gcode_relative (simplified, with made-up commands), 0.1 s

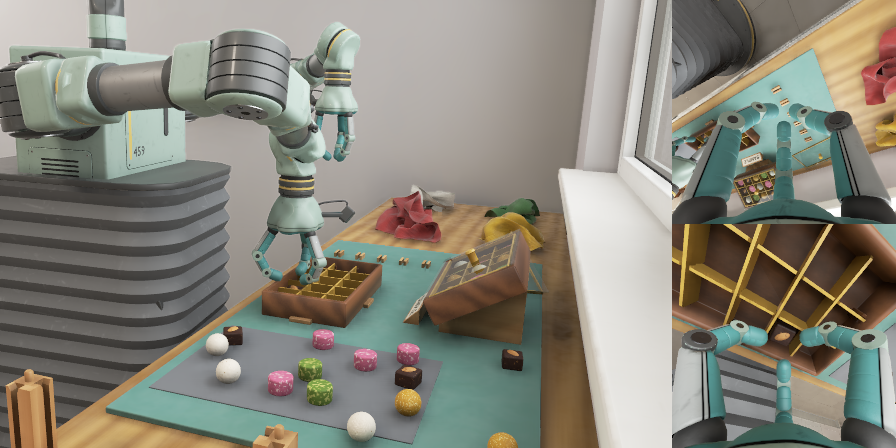R 385 -26 52, 0 0 -100, -8 -100 0, 40, tips 0 -28 132, 24 14 133, -24 14 133. L 362 347 230, 1 0 -100, 8 100 0, 15, tips 0 15 147, 14 -8 147, -13 -8 147. Base. Camera 676 -999 384, -22 95 -22, 97 23 4

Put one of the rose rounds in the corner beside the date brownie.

T1 G91 G1 X1.4 Y-2.1 Z1.9 A0.0 B0.0 C0.3 S43.7
T1 M100 (thumb) 0.0 -1.0 0.0
T1 M100 (index) 1.8 0.8 0.1
T1 M100 (middle) -1.8 0.7 0.1
T2 G91 G1 X0.0 Y0.0 Z0.0 A0.0 B0.0 C0.0 S15.2
